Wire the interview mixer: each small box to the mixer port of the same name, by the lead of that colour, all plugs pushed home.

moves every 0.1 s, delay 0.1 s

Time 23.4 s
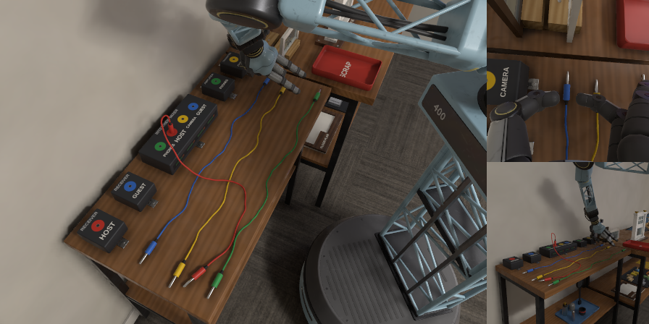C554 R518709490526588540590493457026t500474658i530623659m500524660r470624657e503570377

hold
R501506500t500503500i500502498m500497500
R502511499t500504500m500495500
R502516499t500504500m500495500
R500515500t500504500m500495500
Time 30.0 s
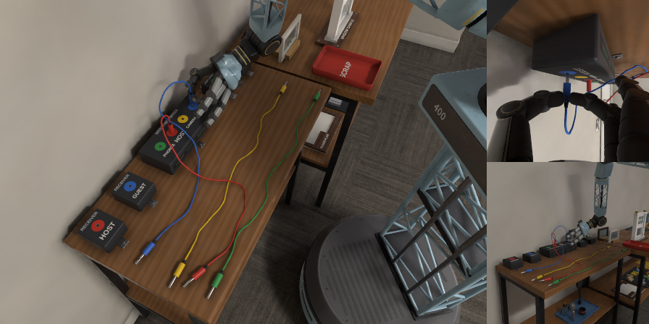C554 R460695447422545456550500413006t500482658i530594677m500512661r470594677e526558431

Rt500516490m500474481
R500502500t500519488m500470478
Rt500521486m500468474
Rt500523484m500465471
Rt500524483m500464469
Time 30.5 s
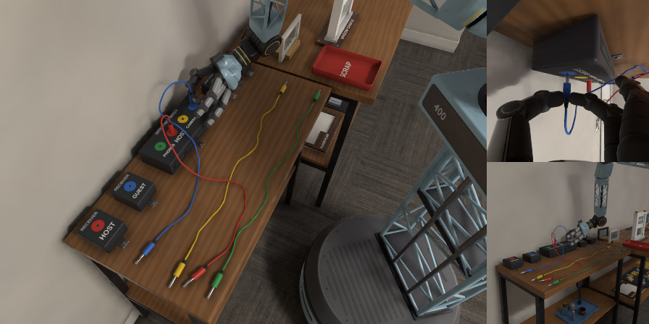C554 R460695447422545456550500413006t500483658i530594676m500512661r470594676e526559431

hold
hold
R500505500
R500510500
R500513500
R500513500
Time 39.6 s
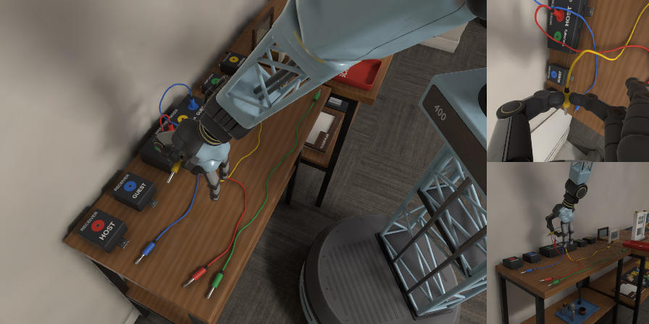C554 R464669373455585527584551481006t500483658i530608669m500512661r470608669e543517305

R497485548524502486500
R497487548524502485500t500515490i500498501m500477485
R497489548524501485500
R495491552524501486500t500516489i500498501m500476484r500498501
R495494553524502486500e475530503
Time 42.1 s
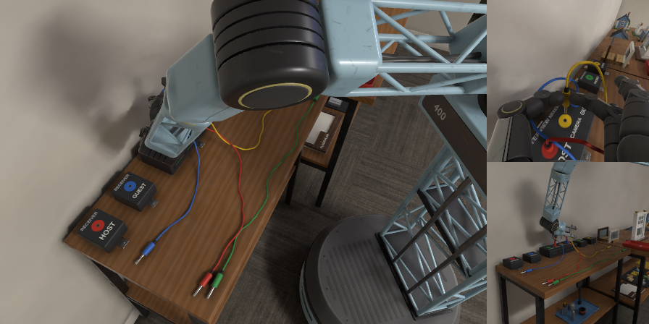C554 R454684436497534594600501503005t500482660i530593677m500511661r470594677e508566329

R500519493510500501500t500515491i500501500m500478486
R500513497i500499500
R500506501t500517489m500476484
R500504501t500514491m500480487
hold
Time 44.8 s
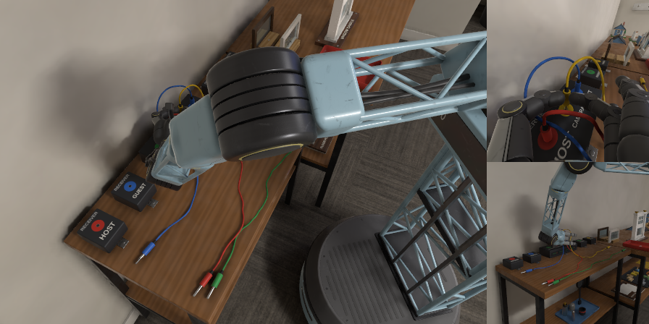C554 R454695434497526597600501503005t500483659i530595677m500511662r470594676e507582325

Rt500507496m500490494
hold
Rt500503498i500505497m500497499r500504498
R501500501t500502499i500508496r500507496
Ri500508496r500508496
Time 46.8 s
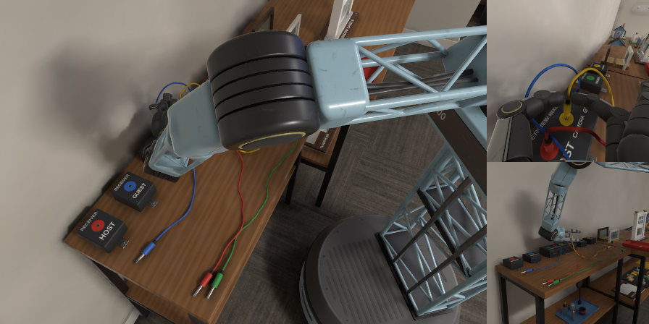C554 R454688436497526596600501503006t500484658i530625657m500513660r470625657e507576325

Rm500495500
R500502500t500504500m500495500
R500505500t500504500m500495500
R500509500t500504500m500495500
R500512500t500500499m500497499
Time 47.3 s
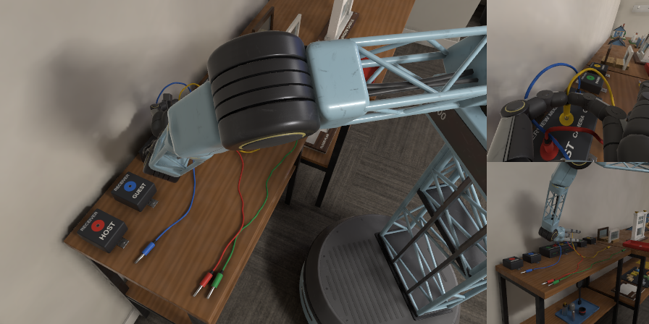C554 R454690435497526597600501503000t500488659i530625657m500508661r470625657e507577325

R500513500t500509494i500497503m500484490r500498502
R500513501t500511493i500493506m500482488r500495504
R500516501t500509496m500486492r500494505
R500518501t500506497i500496503m500490494
R500516501t500504499i500498502m500493497r500495503
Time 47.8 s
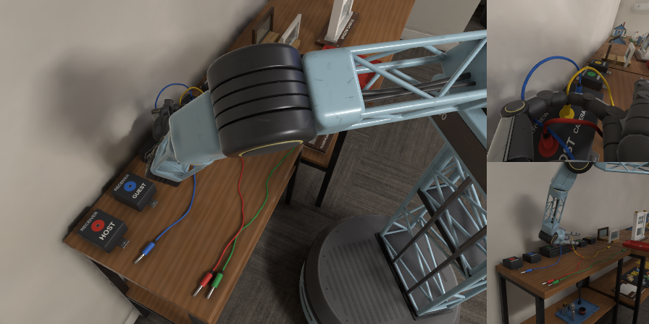C554 R454694435497526597600502503000t500487658i530618663m500509660r470619661e506582326

R500513501i500498501r500497502
Ri500499500
Rt500504498i500501499r500501499
Rt500505498i500501499m500490496
Rr500501500
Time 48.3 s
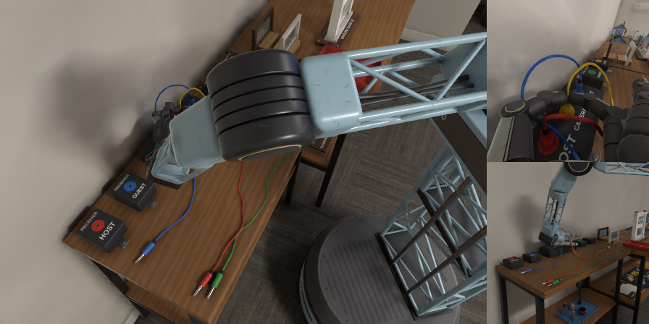C554 R454696435496526597600502503000t500487658i530618663m500510661r470617663e506583326

R500504502t500501499i500501499m500496497r500502499
R500501502t500493500i500505496m500506499r500505496
R500500502t500488500i500507494m500513499r500506495
R500497501t500487500i500506495m500514500r500506495
R500489495m500509500
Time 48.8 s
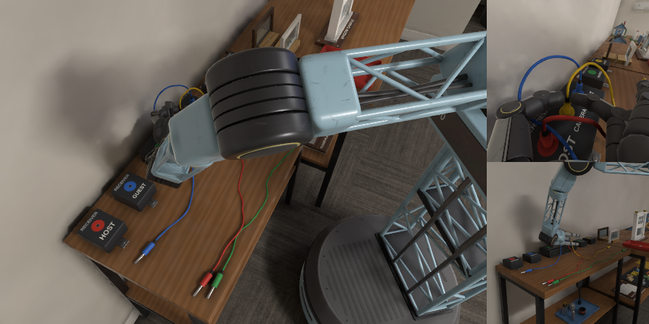C554 R454695436497526596600501503019t500478658i530623658m500520660r470624657e506582326

R500479486t500496500
R501467471497501502500t500499500
R502459458493503504500
R505460451489505507500e520438482
R508468449486506509500e522438488
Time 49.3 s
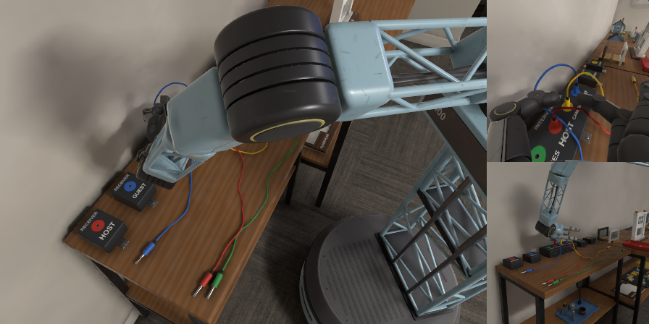C554 R455679420497534594600507500026t500474657i530624657m500524660r470625657e512561319

R513478446482507511500e524437495
R519484443479508512500e526435502
R523491442477508513500e527439505
R523496443476509514500e527444509
R523499446476509514500
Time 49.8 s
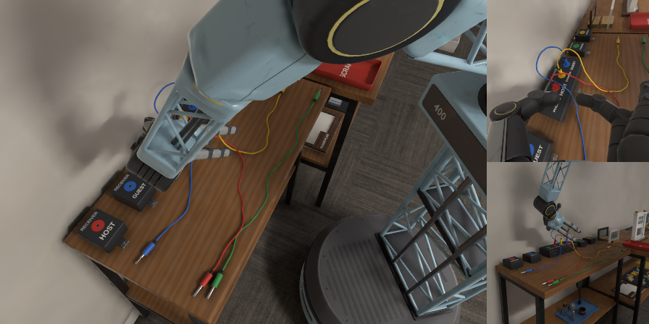C554 R464673390497565576595525482026t500474658i530624657m500524660r470625657e526530318

R523499449476509513500
R523500449476509513500
R522503450476509513500
R520506450476508514500
R519509449476508514500
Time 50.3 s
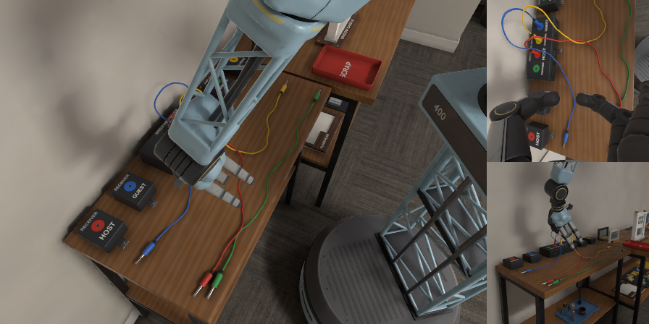C554 R476674364487588545583535456026t500474658i530624657m500524660r470625657e539511322

R518512449475508512500
R516516448474508509500
R513520448473508506500
R512525447472508504500
R512532448472507502500
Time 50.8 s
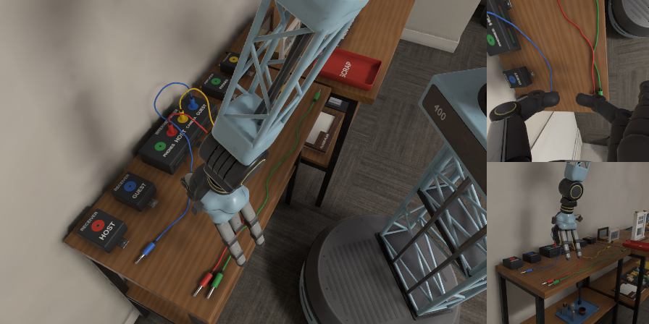C554 R484683336477597507570521432026t500474658i530624657m500524660r470625657e539507330

R510539450473507502500
R508544460476506502500
R506547473481504502500e459545533
R503541487487502501500e466542526
R501532496492501501500e476533515
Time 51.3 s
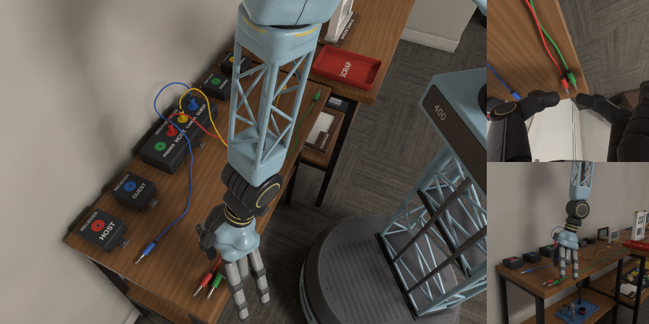C554 R487704318474594476563498422026t500474658i530624657m500524660r470625657e522524343

R501519499e487520507
R501508500
hold
R500500500
hold
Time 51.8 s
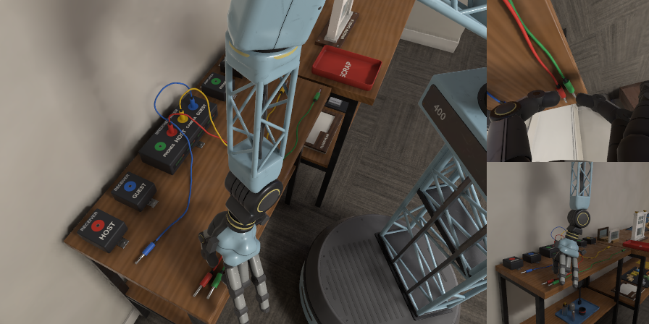C554 R488708318473592473563495422026t500474658i530624657m500524660r470625657e518529345

hold
R500506500t500501500
R501512500t500505500m500496500
R501516500
R500516500t500504500m500495500
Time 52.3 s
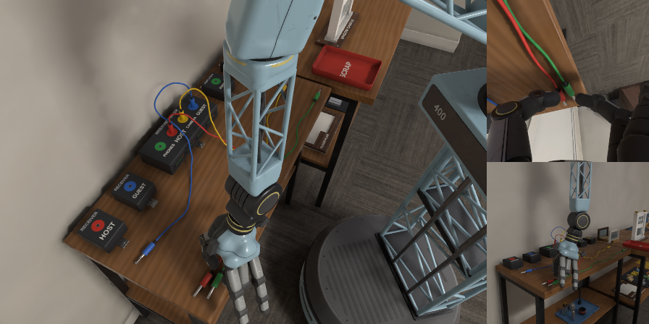C554 R488713317473593473563495422020t500477658i530624657m500521660r470625657e516533343

R500515501t500503500m500495500
R500513500t500503500m500495500
R500508500t500503500m500495500
Rm500495500
R500503499500500499500t500498501i500500501m500497499r500499501
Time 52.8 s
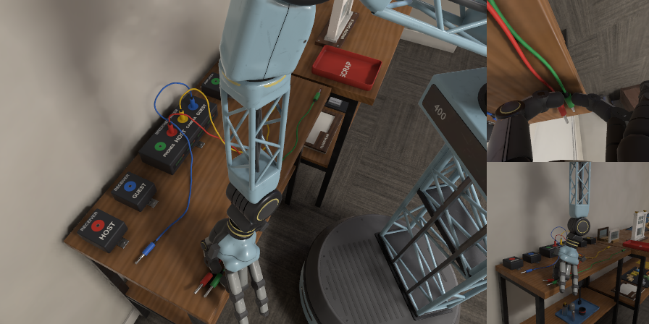C554 R488717318473592473563496422010t500482656i530624657m500515660r470625657e515538342

Rt500502500i500495504m500493496r500496503
Rt500505499i500493506m500488493r500492507
Ri500490508m500488493r500493506
Rt500505499i500493505r500492506
Ri500496503m500488494r500492506
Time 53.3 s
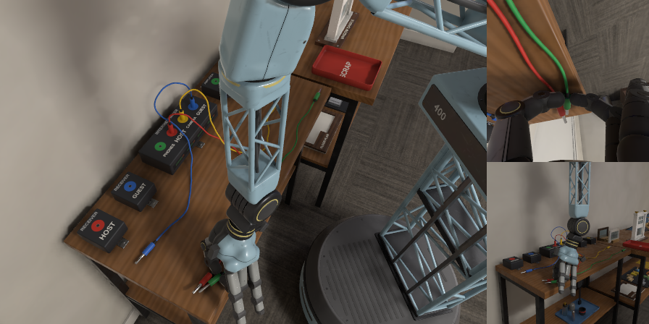C554 R488717318473593473563496422007t500483656i530610669m500513659r470616664e515538342

Rt500506498i500499501r500492506
Ri500501499r500492505
R500501500t500508497m500485492r500496503
R498493504t500515492i500502498m500474483r500499500
R496481509501499499500t500522487i500498501m500466473r500499500
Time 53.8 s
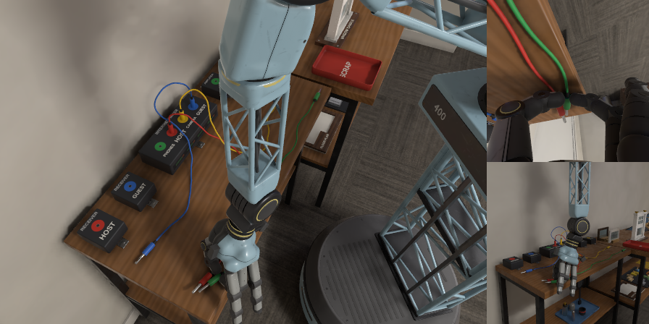C554 R487715319474593473563496422006t500483656i530609669m500512660r470607671e515537343

R492463516506497498500t500521487i500495503m500467474r500500499
R490450520511494496500t500519489i500492505m500470478r500502499
R487443523516491494500t500515491i500492505m500474482r500502499
R485443527520490492500t500514492i500494503m500476484r500503498
R483446530522489491500t500516490i500498501m500473481r500502498e526464511
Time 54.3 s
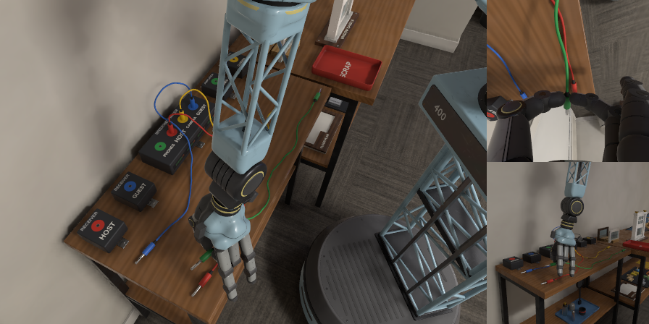C554 R482693329482598491572506431006t500483657i530600675m500513660r470604673e527515351

R482452532523489491500t500519488m500470477r500503498e520475503
R481460534524489491500t500521486i500499500m500467474e512487496
R479467536524489491500t500523484i500499500m500464470e505496490
R477474539524488491500
R477479540524488491500i500498501
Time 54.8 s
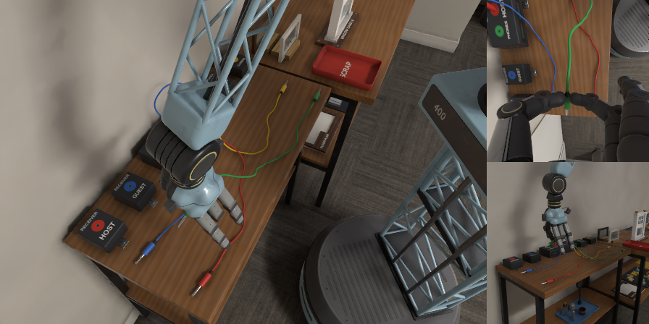C554 R472673348495596528586518453006t500484657i530598675m500513661r470604673e533508350

R477483541524489492500i500497501
R477485541524489492500
R477486542524488492500
R477487543524488492500
R477489545524488492500
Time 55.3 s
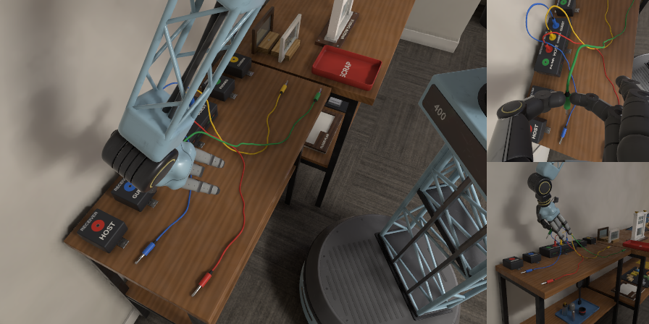C554 R460665370498578562596519480006t500484658i530595676m500513661r470605672e527516342

R477491547524488492500
R478494551524488493500
R479498554524488493500
R479511552523489493500
R479526547522489493500e473557491
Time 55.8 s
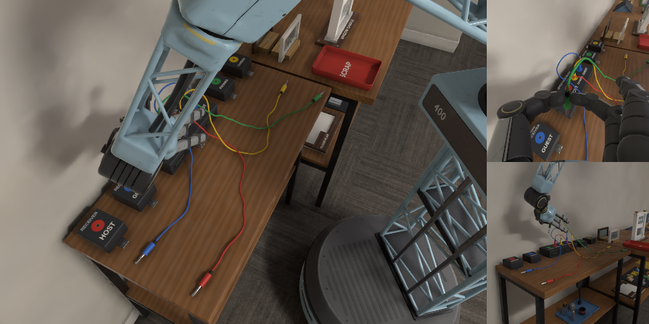C554 R448663396491549587599509505006t500484658i530595676m500513661r470605672e519533334

R481537537518490494500e473561496
R485541526514492496500e478558496
R489536515508495498500
R493529508
R496516504
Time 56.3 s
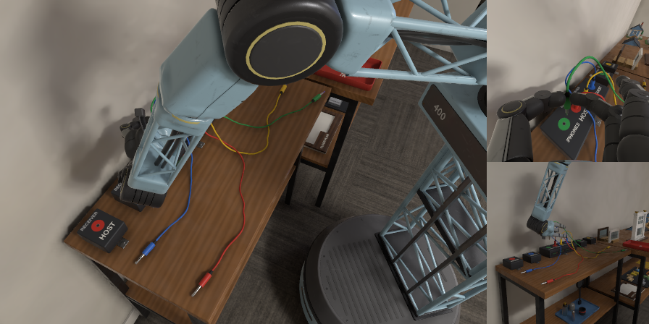C554 R441680409484531594599500517006t500484658i530595676m500513661r470605672e508558334

Rt500522485i500499500m500464471
Rt500519487i500496501m500468476r500501499
Rt500516490i500492503m500473481r500499501
Rt500513492i500493503m500477485
Rt500510494i500498501m500481488r500502499
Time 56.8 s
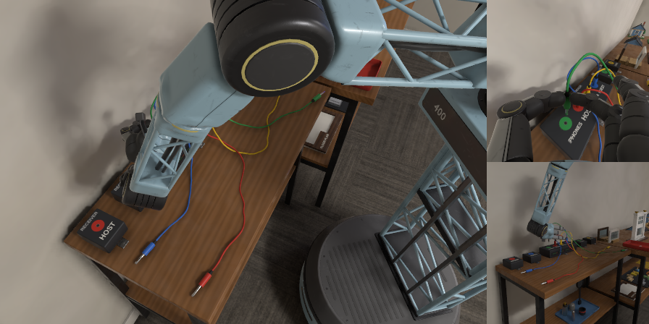C554 R440682409484531594598500517006t500484658i530588679m500513661r470603674e508559333

R500501500i500503499r500503498
R500508497502500502500
R501516494504500503500i500505498r500503498
R501518494504500502500t500512493m500480487
R500514497t500511494m500481488
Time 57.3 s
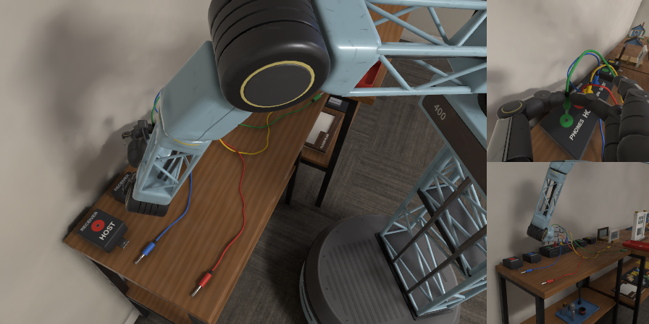C554 R441687407483527595599502517006t500483658i530593677m500513661r470604673e507566331

R500509500
R500505500t500511493
hold
R500501500
hold
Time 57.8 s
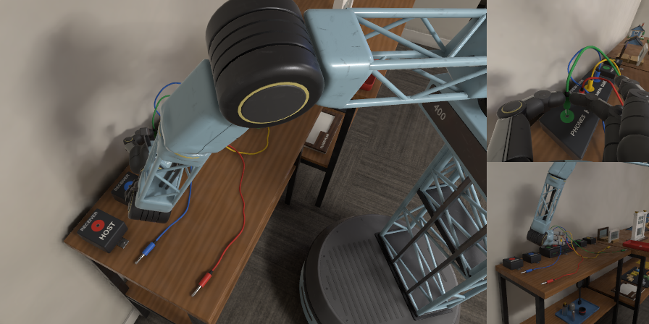C554 R441689407483527595598502517006t500483658i530593677m500513661r470605672e507569330

hold
hold
R501501500
R501502500
R501503500
R500503500
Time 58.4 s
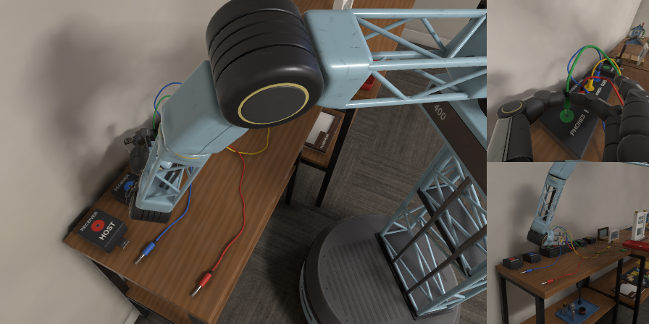C554 R441690407483527595598502517006t500483658i530593677m500513661r470605672e507570330

R500504500
R500504500
R500504500
R500504500
hold
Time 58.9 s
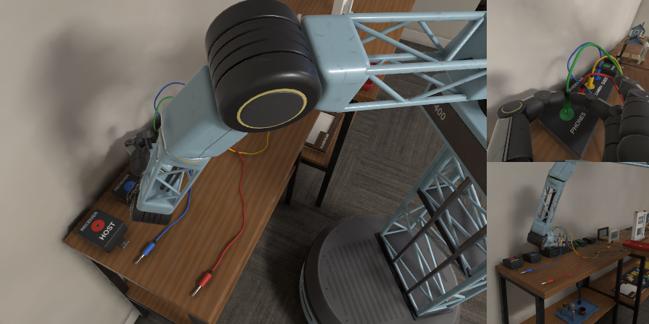C554 R441692407483527595598502517006t500483658i530593677m500513661r470605672e506572330

hold
hold
R501503500
R500506500
R500505500
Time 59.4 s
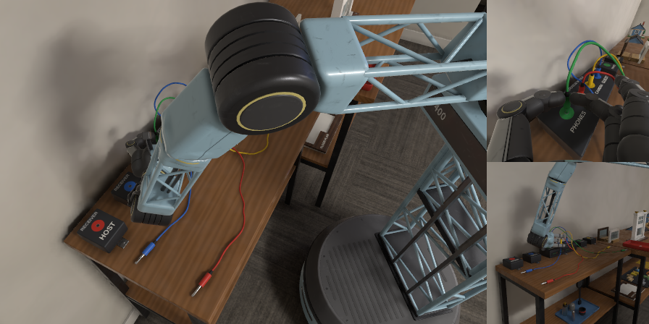C554 R441694407483527595598502517006t500483658i530593677m500513661r470605672e506573330

R500503500t500513492i500501499m500478485r500503498
Rt500515490m500474482
R500503500t500518488m500471478
Rt500520486i500501500m500468475
Rt500522485m500466472
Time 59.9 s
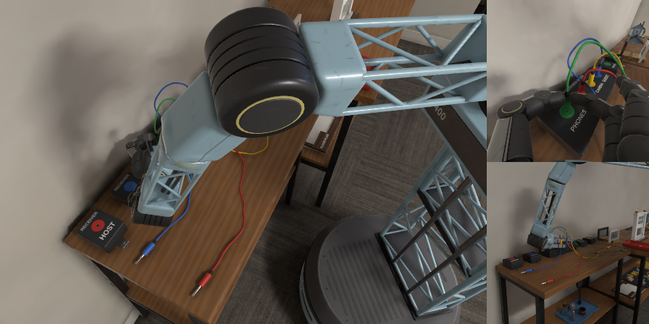C554 R441694407483527595598502517006t500484658i530594676m500513661r470605672e506574330

R500501500t500523483m500464470
hold
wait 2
R501505500
R501510500
R500513499
